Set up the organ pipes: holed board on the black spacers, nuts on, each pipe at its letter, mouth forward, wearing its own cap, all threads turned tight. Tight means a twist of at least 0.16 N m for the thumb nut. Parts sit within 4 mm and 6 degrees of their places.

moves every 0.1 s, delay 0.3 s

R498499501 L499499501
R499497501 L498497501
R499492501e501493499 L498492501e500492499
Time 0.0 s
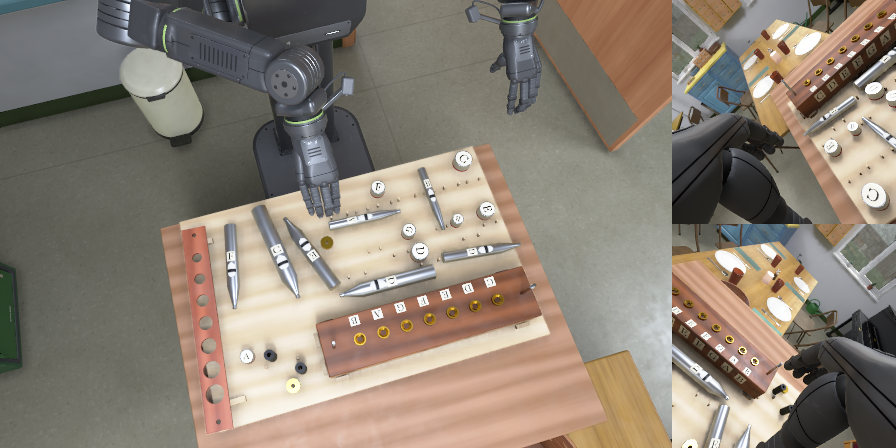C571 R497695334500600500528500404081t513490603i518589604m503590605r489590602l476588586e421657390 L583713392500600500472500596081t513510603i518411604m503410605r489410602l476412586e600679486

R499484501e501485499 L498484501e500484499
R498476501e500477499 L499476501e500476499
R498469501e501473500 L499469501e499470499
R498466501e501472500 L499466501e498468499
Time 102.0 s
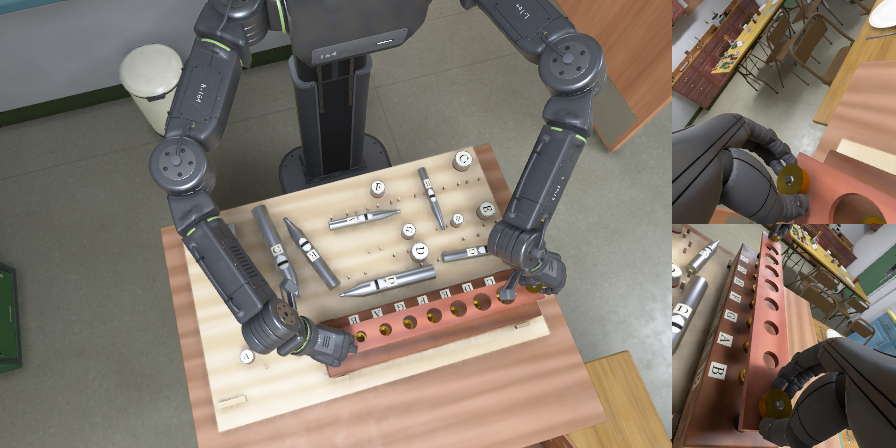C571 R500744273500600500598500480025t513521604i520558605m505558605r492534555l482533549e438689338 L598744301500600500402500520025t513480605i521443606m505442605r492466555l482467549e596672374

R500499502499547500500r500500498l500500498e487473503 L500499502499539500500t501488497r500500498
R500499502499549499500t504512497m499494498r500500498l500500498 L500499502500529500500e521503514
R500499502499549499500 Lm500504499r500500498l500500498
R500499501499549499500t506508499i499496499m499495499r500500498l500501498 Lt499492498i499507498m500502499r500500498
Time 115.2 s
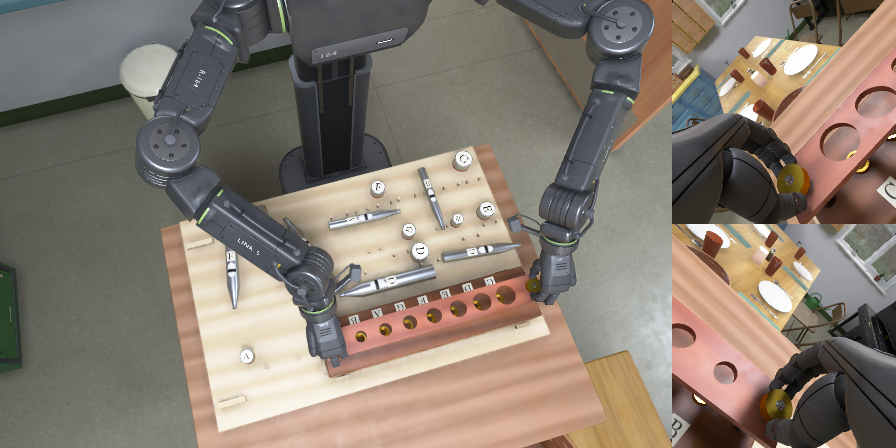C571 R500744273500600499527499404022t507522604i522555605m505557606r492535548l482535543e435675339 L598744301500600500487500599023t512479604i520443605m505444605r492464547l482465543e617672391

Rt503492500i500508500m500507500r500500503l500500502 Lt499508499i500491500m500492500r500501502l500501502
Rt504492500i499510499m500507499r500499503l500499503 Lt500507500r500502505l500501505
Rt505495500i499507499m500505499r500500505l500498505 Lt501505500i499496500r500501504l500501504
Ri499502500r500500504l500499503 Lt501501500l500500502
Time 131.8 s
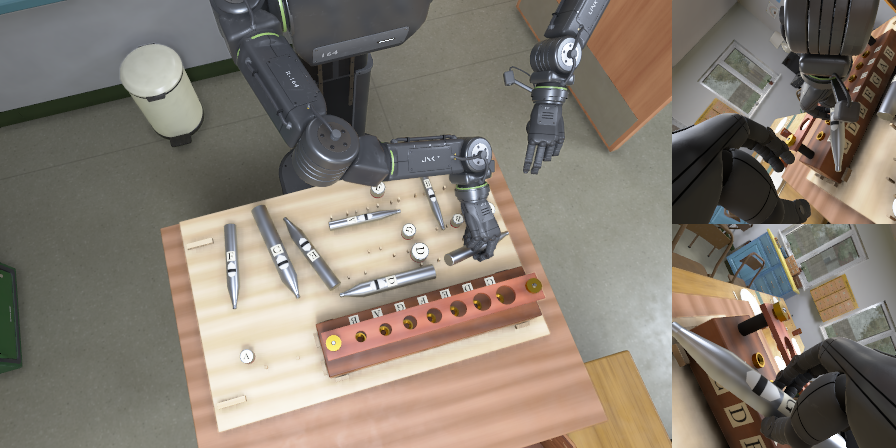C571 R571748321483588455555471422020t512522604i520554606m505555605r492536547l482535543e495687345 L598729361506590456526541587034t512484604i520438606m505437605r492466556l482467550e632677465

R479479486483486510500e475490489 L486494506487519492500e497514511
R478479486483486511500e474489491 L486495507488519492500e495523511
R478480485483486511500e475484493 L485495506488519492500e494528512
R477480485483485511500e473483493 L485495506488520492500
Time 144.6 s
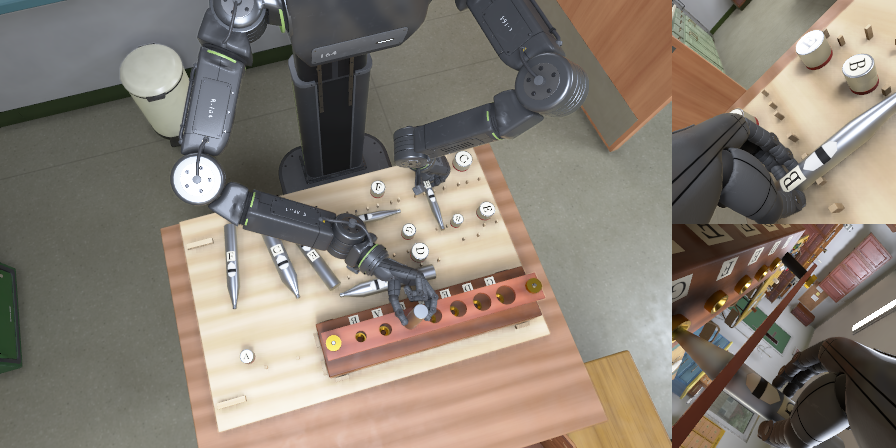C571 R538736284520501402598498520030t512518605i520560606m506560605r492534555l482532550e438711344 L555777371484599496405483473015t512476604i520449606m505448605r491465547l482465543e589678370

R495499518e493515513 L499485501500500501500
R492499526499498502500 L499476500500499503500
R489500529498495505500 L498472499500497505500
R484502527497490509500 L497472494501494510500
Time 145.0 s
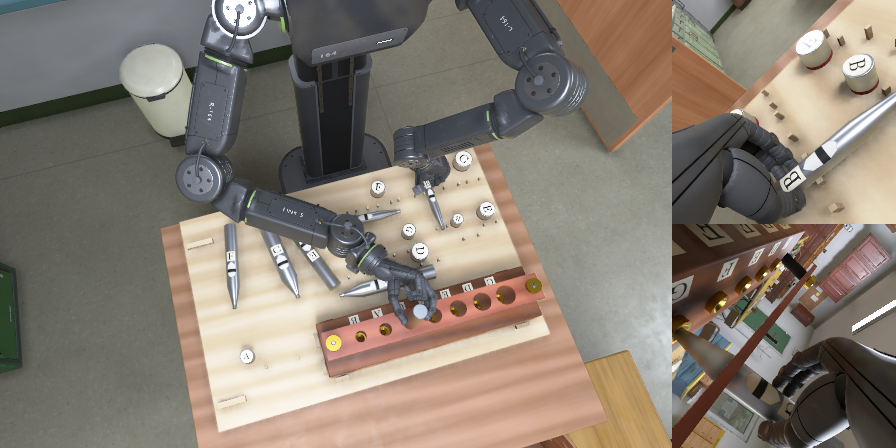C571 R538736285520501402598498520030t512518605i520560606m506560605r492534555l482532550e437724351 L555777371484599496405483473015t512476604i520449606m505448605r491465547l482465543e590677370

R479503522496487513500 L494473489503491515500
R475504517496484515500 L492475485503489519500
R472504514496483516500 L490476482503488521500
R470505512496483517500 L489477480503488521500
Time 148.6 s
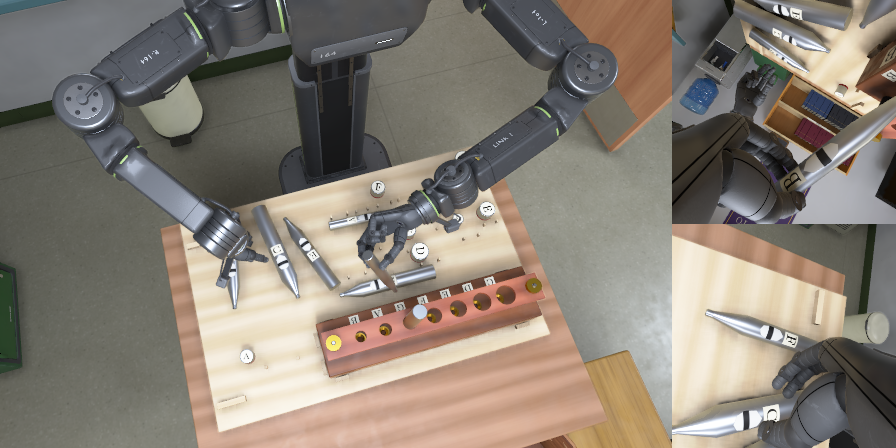C571 R458755318558581496424556533030t512518605i520560606m506560605r492534555l482532550e400679361 L518718304464495407587462468015t512477604i520450605m505449605r491464547l482465543e609691383

R476510508496483518500e504492496 L488491474501479512500
R478511508495483517500e506491494 L489493474501478512500
R480513508495484516500e506494494 L490496473502478512500
R484513507496487514500e505497494 L492498473502479512500
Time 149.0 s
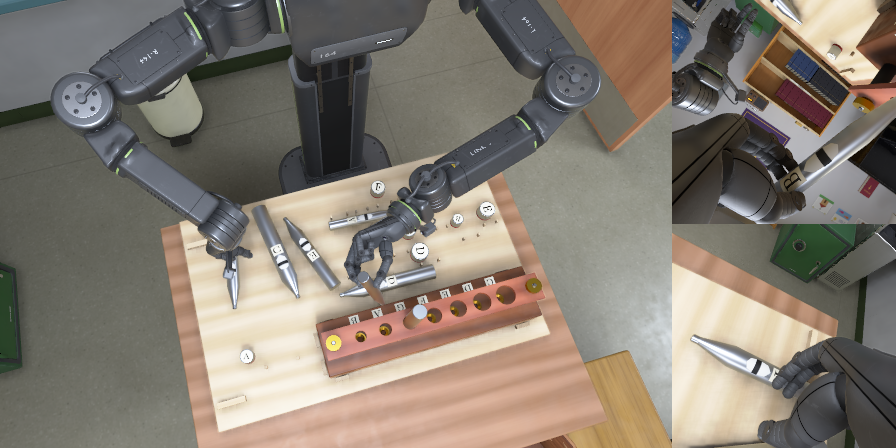C571 R448759321542591501410541513030t512518605i520560606m506560605r492534555l482532550e399679362 L514714295489493401597477491015t512477604i520450605m505449605r491464547l482465543e601691377

R490512505497490511500e507500492 L494501474502480511500
L497503479501482509500
R499503502499497503500 L499504485501486507500
L500504492
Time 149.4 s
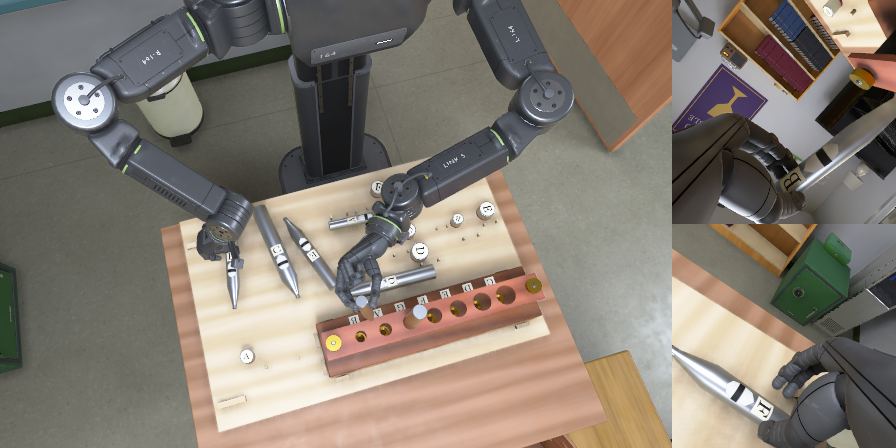C571 R440763323524597502403524493030t512518605i520560606m506560605r492534555l482532550e400677361 L512713285514496401598491515015t512477604i520450605m505449605r491464547l482465543e589694371

L500501497500496502500
hold
Lt503481494i499509497
hold
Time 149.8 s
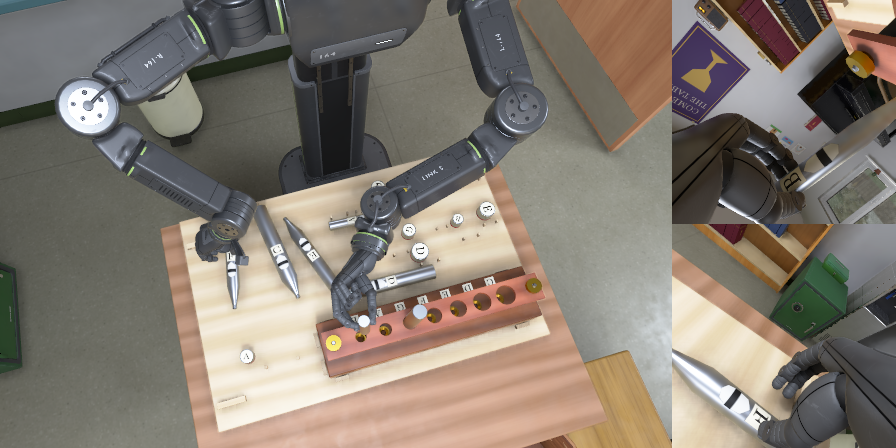C571 R439765323518598502402518488030t512518605i520560606m506560605r492534555l482532550e401677360 L512714278531499405595498531015t512477604i520450605m505449605r491464547l482465543e581698369

hold
R501503502t500497500i500503500m500504500 L500501502500497501500
R502507502t500494500i500506500m500507500 L500504502500494502500
R503510502m500506500 L499508501500489503500e482507498
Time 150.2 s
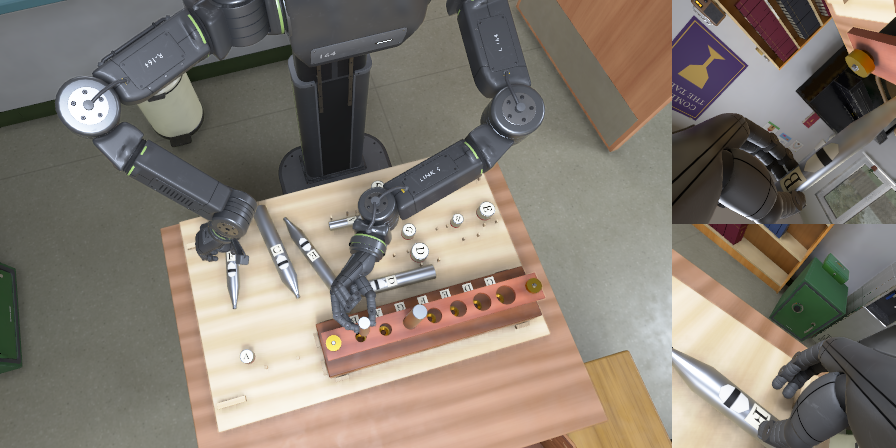C571 R439765323518598502402518488030t512518605i520560606m506560605r492534555l482532550e401677360 L512715278533500406594499533015t512477604i520450605m505449605r491464547l482465543e580698369

R503510502 L499512500499486503500
R502507501 L499519500499488503500
R501505502501500500500 L499525501500491502500
R502510502 L500527502
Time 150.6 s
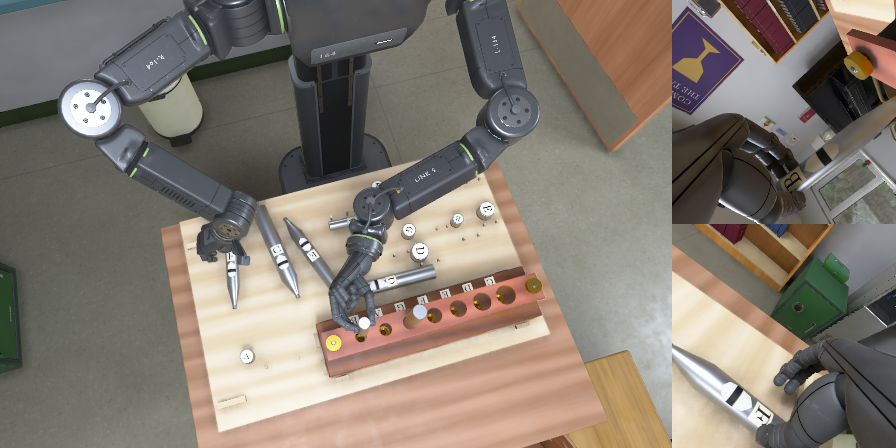C571 R439767323518598502402518488040t512514605i520565606m506566605r492534555l482532550e402678359 L512716278539500408592501539015t512477604i520450605m505449605r491464547l482465543e577700368

R504517502 L500526502e488524507
R505520502 L502523502e491525508
R504517502 L502520502e492522507
R503511502 L501516502e493517506
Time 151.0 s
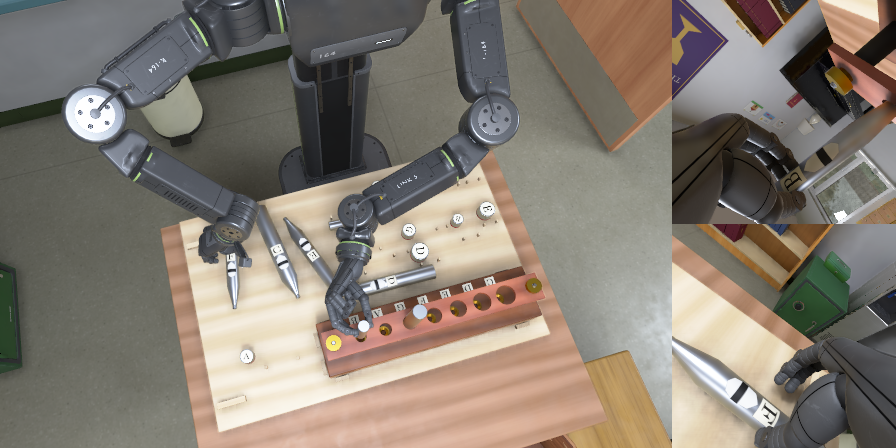C571 R439770323518598503402518488042t512512605i520566606m506567605r492534555l482532550e404679357 L511722277549501413587504549015t512477604i520450605m505449605r491464547l482465543e571705369

L500512502e494514505
L500506502
hold
hold
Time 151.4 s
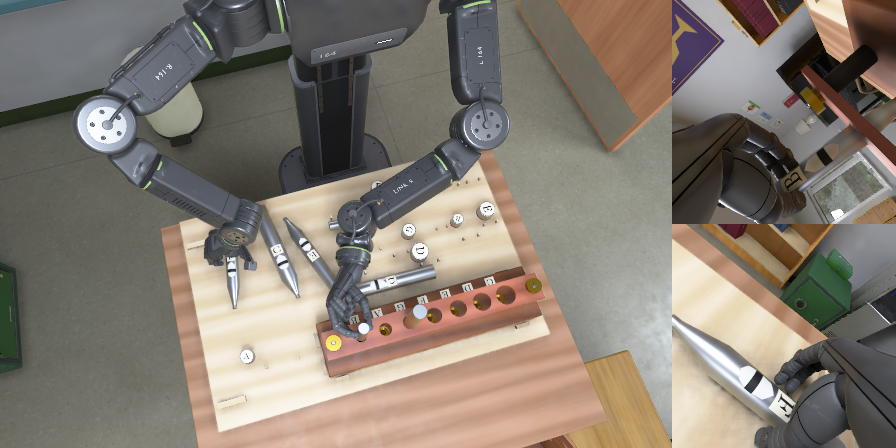C571 R441776324518598503402518488042t512512605i520566606m506567605r492534555l482532550e407681355 L512731278550502413587504550015t512477604i520450605m505449605r491464547l482465543e569713371

Ri499501500
hold
R501500501500500500500i499501499
Rt500506500i500495500m500495500 Lt502490498i499505499m500504499
Rt500505499 Lt501500500i500501500m500501500
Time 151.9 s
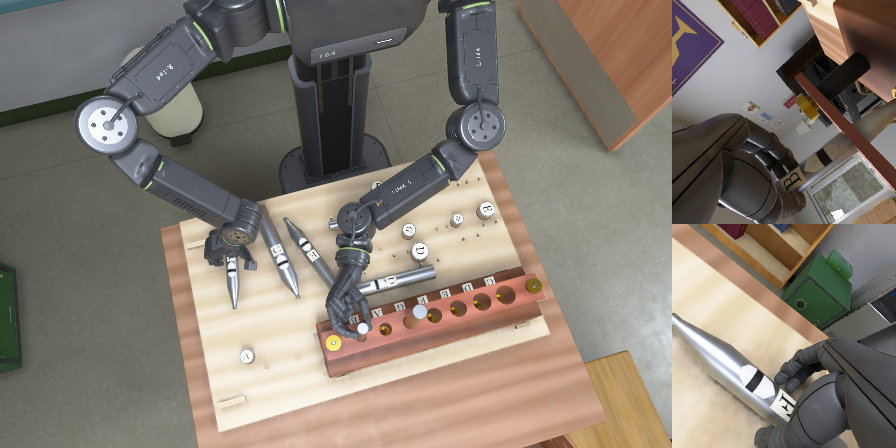C571 R441777324518598503402518488042t512512605i520566606m506567605r492534555l482532550e407681354 L511733278549501413587504549015t512477604i520449605m505449605r491464547l482465543e568715372

Rt500506499m500495500 Lt500501500i500499500m500499500
Rt500505500i500494500m500495500 Lt500501500i500498500m500498500
Ri500494500m500495500 Lt500501500i500497500m500497500
Rt500504500i500494500m500495500 Lt500502500i500497500m500497500
Rt500505500i500494500m500495500 Lt500503500
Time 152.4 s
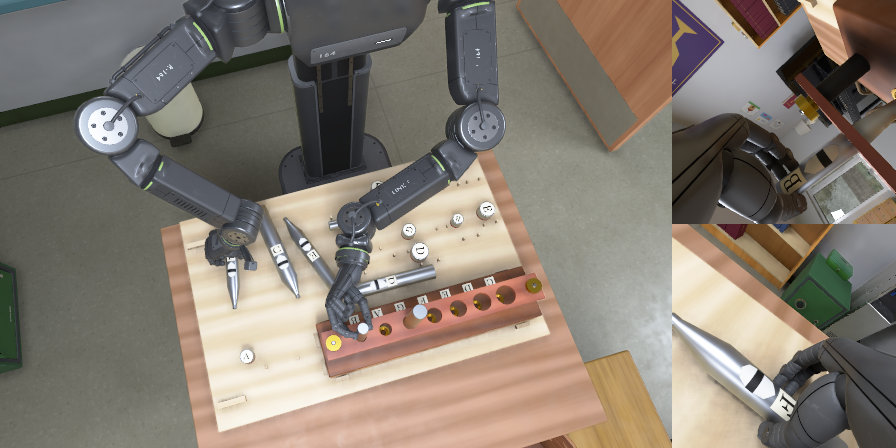C571 R441777324518598503402518488032t513518604i520562606m506562605r492534555l482532550e407681354 L511733278549501413587504549018t511479605i520448606m505448605r491464547l482465543e568715372

Rt500501500i500498500m500499500 Lt501500500i500496500m500498500r500502502l500501503
Rt501508498i499496499m500497499 Lm500498500r500501502
Rt501516496i499493498m499494498r500500498l500500498 Lr500502505l501502505
Rt502520494i499491497m499492497 Lr500500504l500500503
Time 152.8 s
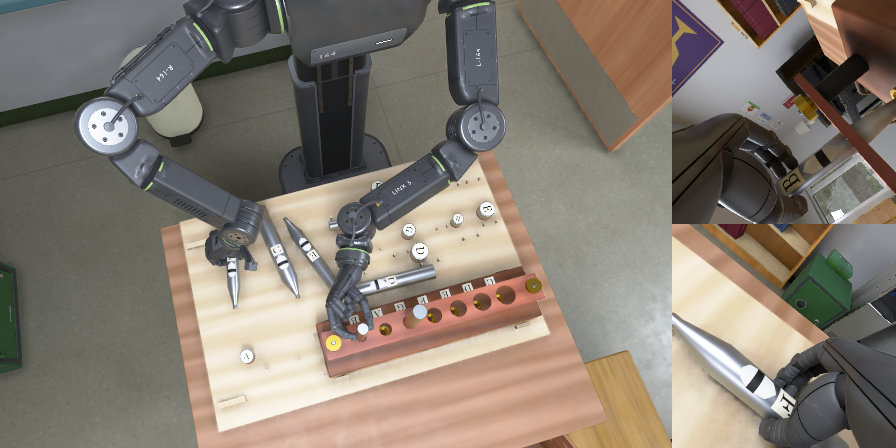C571 R441777324518598503402518488025t512520605i520557606m506557606r492534555l482532550e407681354 L511733278549502413587503549023t511481605i520445606m505444605r491464547l482465543e568715372

Rm499492496r500500498l501500498 Lr500500503
Rt502519494i498489497m500490496r500500498l501501498 Lr500500502l500500501
Rr500500498 Ll500500501
Rr500500498l500500498 Lr500500502
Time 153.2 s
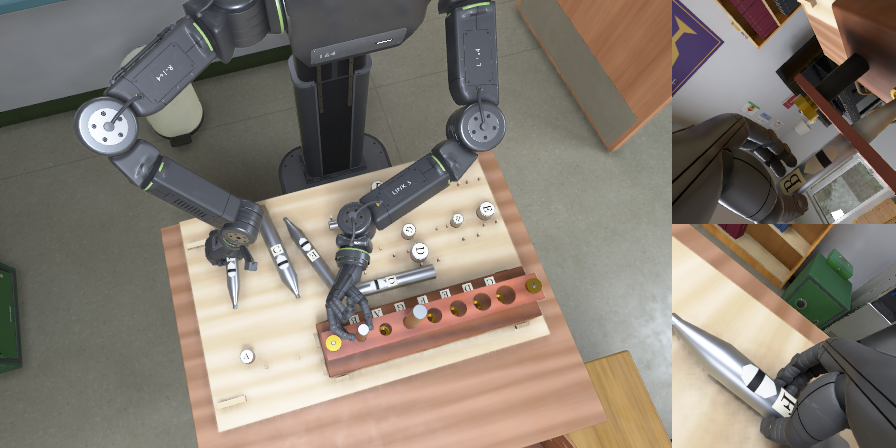C571 R441777324518598503402518488022t512522605i520557606m505557605r492534553l482533548e407681354 L511733278549502413587503549024t512480605i520442606m506443605r491466552l482467548e568715372

Ll501500501
Ri499489497r500500498l500500498
Lr500501501
Ll500501501
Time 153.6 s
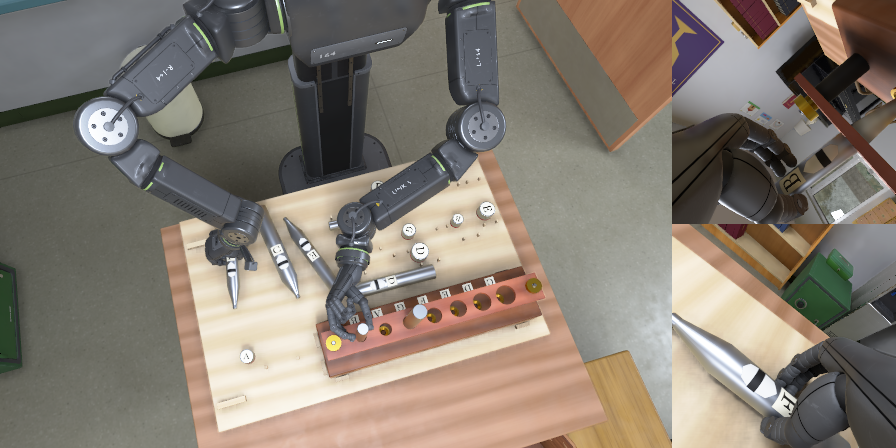C571 R441777324518598503402518488022t512522604i520556606m506557605r492534551l483533546e407681354 L511733278549501413587504549024t512479605i520442606m506443605r492466554l481466549e568715372

Rr500500498l500501499
hold
hold
hold
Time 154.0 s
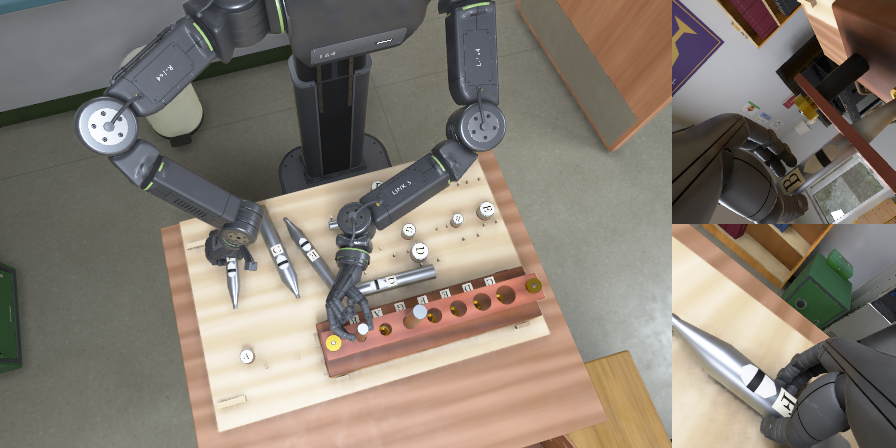C571 R441777324518598503402518488022t512522604i520556606m506557605r492534550l482533544e407681354 L511733278549501413587504549024t512479605i520442606m506443605r492466555l482467550e568715372

Rr499501499l500501499
L502499502
hold
hold
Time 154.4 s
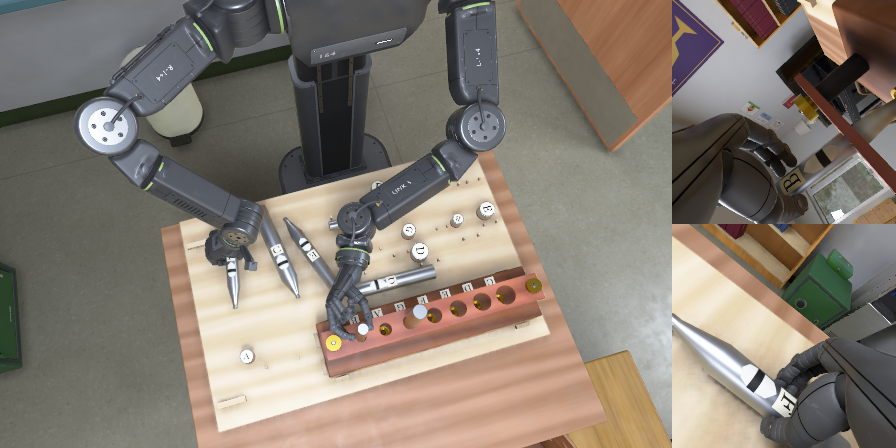C571 R441777324518598503402518488022t512522604i520556606m506557605r492534548l482534544e407681354 L511733278549501413587504549024t512480605i520442606m506443605r492467555l482468550e568715372

Rm499491497r500501499
hold
hold
R501490502 L496498510
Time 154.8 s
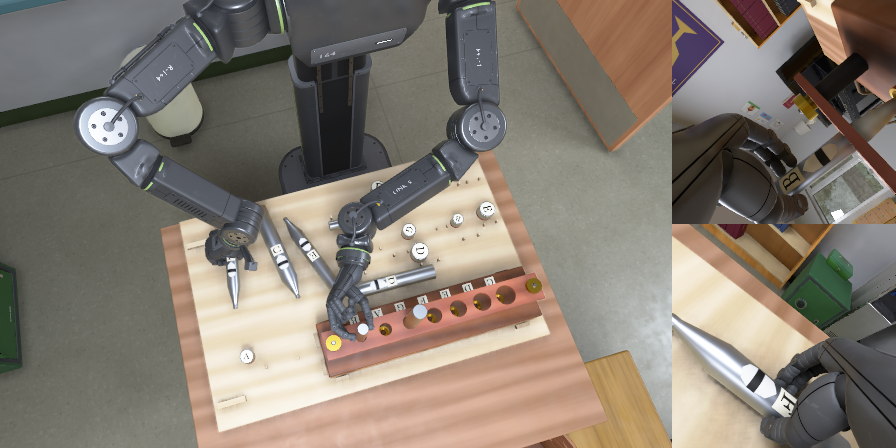C571 R441777324518598503402518488022t512522604i520556606m506557605r491535547l482535543e407681354 L512733278549501413587504549024t512479605i520442606m506443605r492467555l482468550e568715372

R501481502 L492498519500499501500
R502474501500502498500 L494499526501498503500
R504471501501505496500 L501499529503496507500
R511471500502509492500 L516499526505494512500
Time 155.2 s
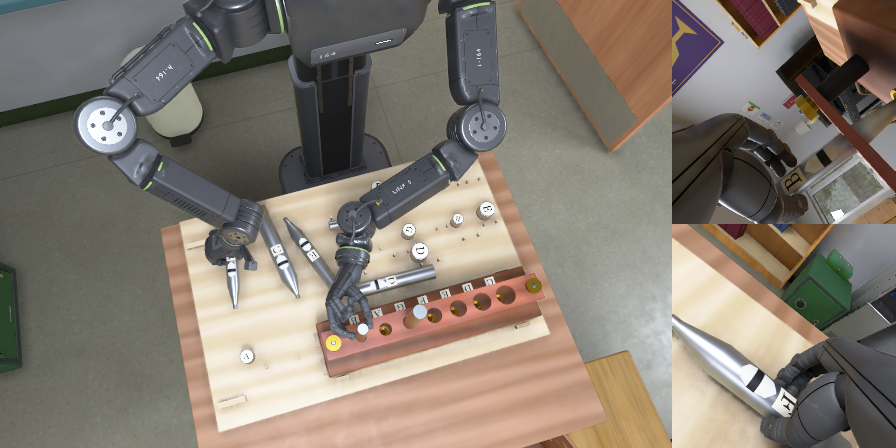C571 R441776324518598503402518488022t512522604i520556606m505557605r491536547l482535543e407681355 L511733279550501413587503550024t512479605i520442606m506443605r492467555l482468550e568715372

R518472498502513487500 L530500521508492516500
R524474497503516484500 L540501518509490519500e529507512
R527476496503517483500 L544500517509490520500e531506513
R528477496503517483500 L544500518509489520500e531506514
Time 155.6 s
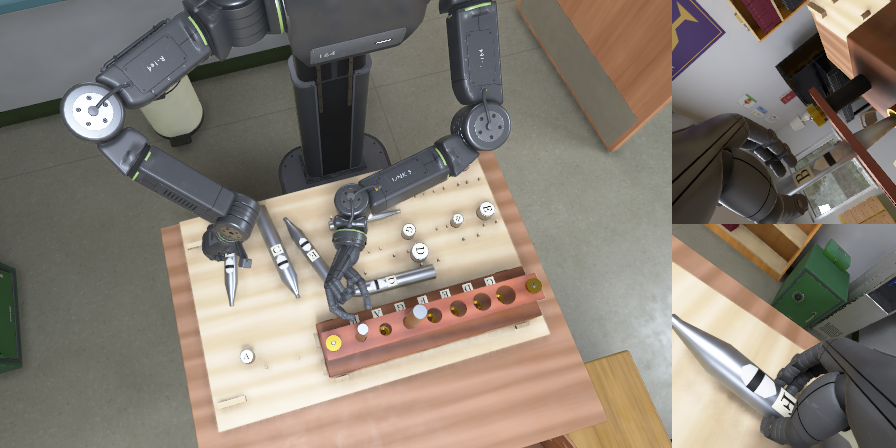C571 R443766323524597503403524495022t512522604i520556606m505557605r491536547l482535543e403678358 L512733288553510416584509554024t512479605i520442606m506443605r492467555l482468550e572718374

R528478496503517483500 L544501519509489520500
R528478496503518482500 L543502520510489520500
R529479496504518482500 L542502522510490520500
R530479496504518482500e500496500 L542502523510490521500
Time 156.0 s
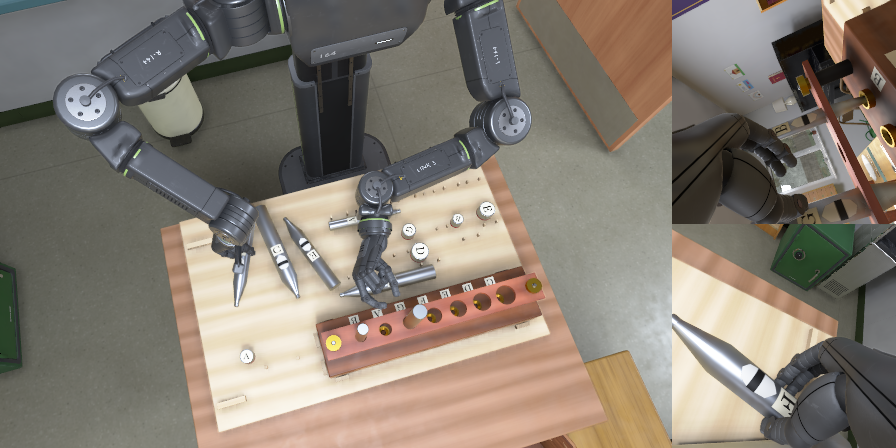C571 R453758322542591499410542514022t512522604i520556606m505557605r491536547l482535543e402676360 L526734294557531424573521564024t512479605i520442606m506443605r492467555l482468550e582721379

R531480496503517483500e501496499 L541502525510489520500
R531480496503517483500e501497499 L540502526510489520500
R531481496503517483500e501499499 L539502527509489520500
R531481496503517482500 L539503528509489520500
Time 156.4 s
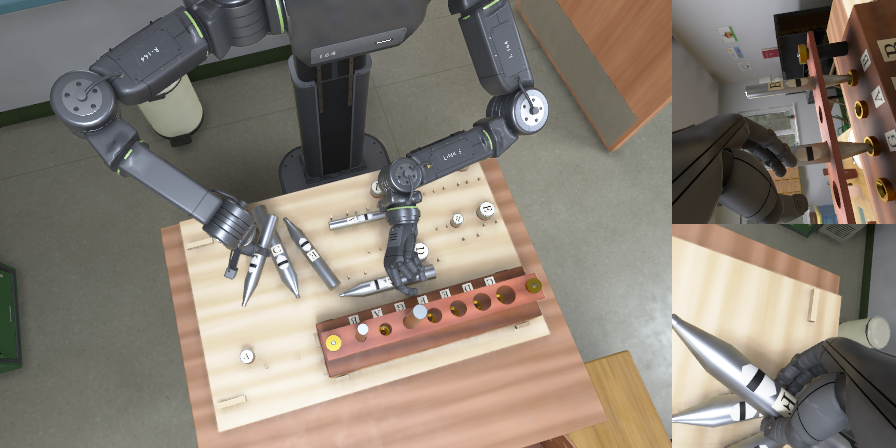C571 R463751320559580493426558534022t512522604i520556606m505557605r491536547l482535543e401676360 L540736301555554436559529575024t512479605i520442606m506443605r492467555l482468550e593723386

R531482496503517482500 L538504530510489520500
R531482496503518482500 L537504531510490520500e528498529
R531482496503518482500 L536505532510490520500e528496530
R532482496503518482500 L535505533510490520500
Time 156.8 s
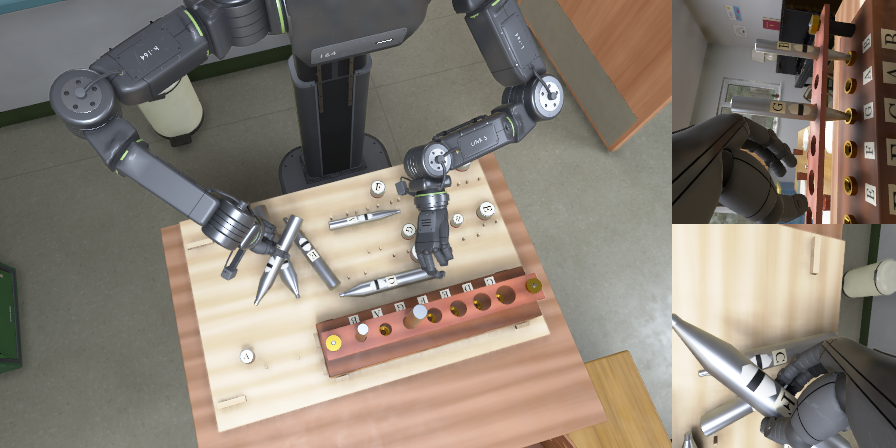C571 R474745318571568482447569549022t512522604i520556606m505557605r491536547l482535543e401675360 L553738310547572449542532585024t512479605i520442606m506443605r492467555l482468550e602725395

R532483496503517482500 L534506534510489520500
R532483495503517483500 L533507535510489520500
R532484495503517483500 L531508535510489520500
R533484495503517482500 L529510535510490520500
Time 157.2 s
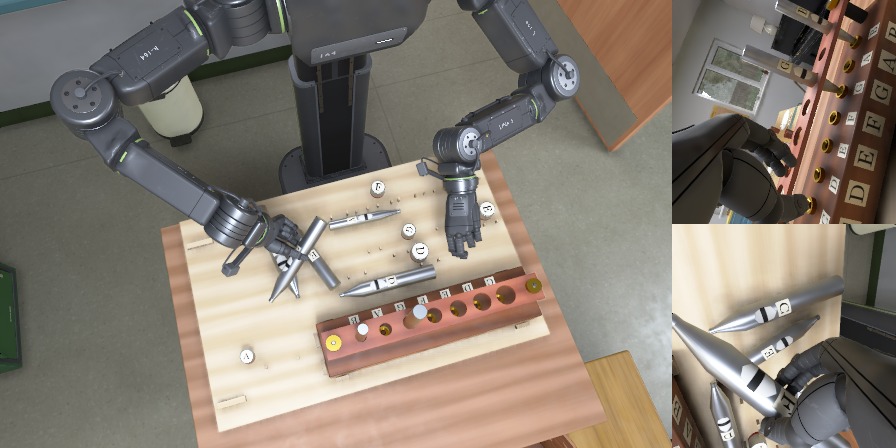C571 R485739315579553468474575561022t512522604i520556606m505557605r491536547l482535543e401676360 L564740321533587463524530592024t512479605i520442606m505443605r492467555l482468550e612724405

R533484495503517482500 L527512534510490519500
R533484495503518482500 L521513528508492516500
R533484495503518482500 L514512520506494512500
R533485494503517482500 L508509511
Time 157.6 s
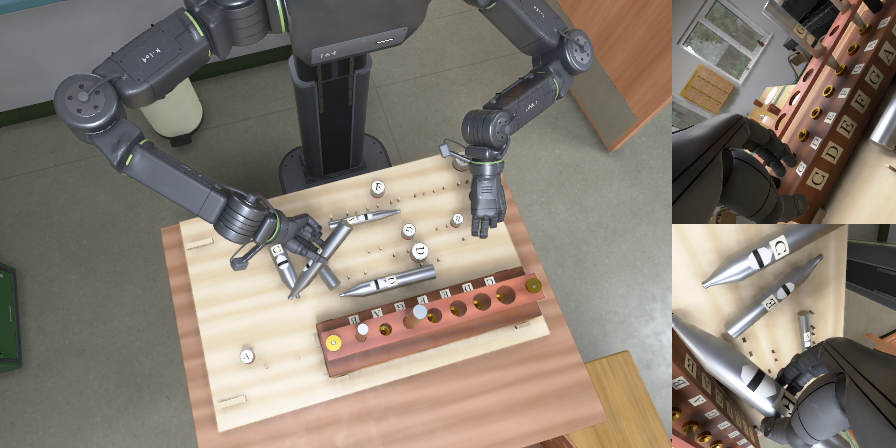C571 R496733313580539454502575566022t512522604i520556606m505557605r491536547l482535543e402677359 L574743333515596477506523597024t512479605i520442606m505443605r492467555l482468550e620722418

R534485494503517482500e516493486 L503505505502498503500
R534486494503517482500
R536486495503517482500
R536486496504516482500e553437476
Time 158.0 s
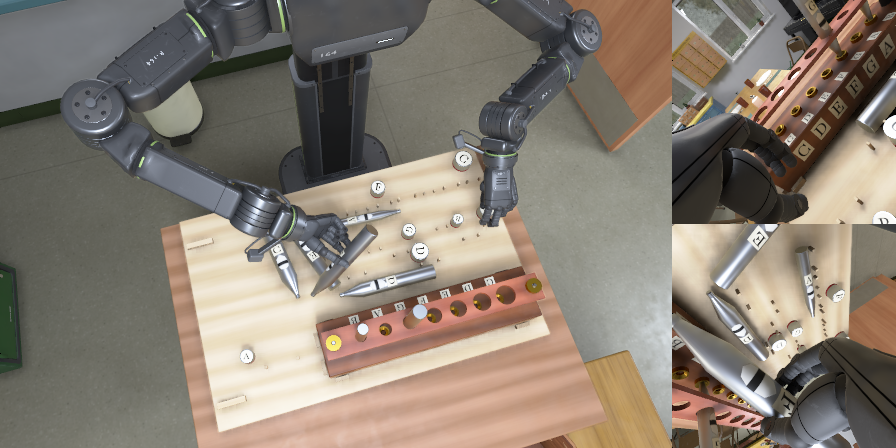C571 R505728310576527441527570566022t512522604i520556606m505557605r491536547l482535543e405677356 L578747340504599483497517599024t512479605i520442606m505443605r492467555l482468550e624720428

R534485495503516483500t501518495m500491497e560437478
R531485492502517484500e556458482 L501499502
R530486489502519484500e544485484
R531488488502519484500e535503484
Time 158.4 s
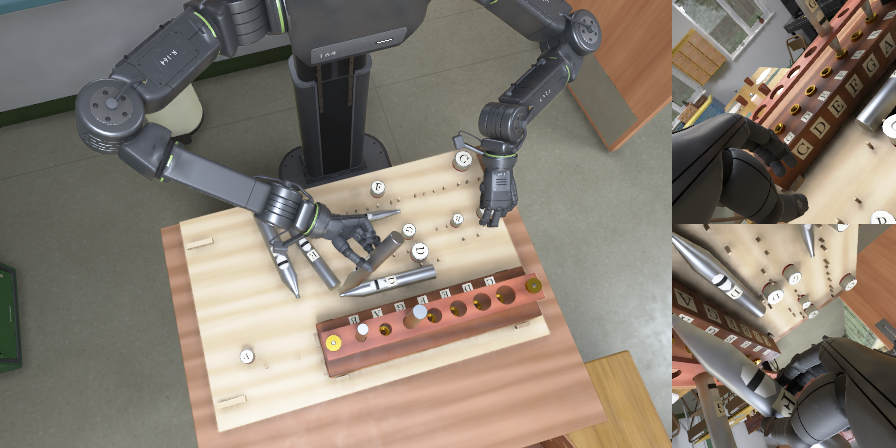C571 R519722307566513426556556561022t513522604i520556606m505557605r491536547l482535543e416667349 L578748340503599484496516599024t512479605i520442606m505443605r492467555l482468550e624720428

R532489488503518483500e529515484
R533490487503518483500e527526483
R534490487503518483500e525531484
R534491485503518482500e525538485
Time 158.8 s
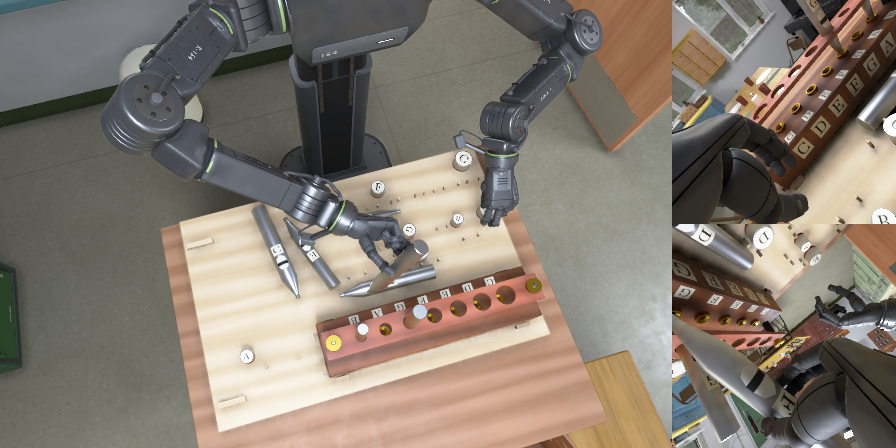C571 R530718303551505414577542548022t512522605i520556606m505557605r491536547l482535543e432657344 L579748340503599484496516599024t512479605i520442606m505443605r492467555l482468550e624720428

R533493483503517482500e529539486 Le501498499
R530497480503517483500
R526501478502516483500
R519504480502514486500
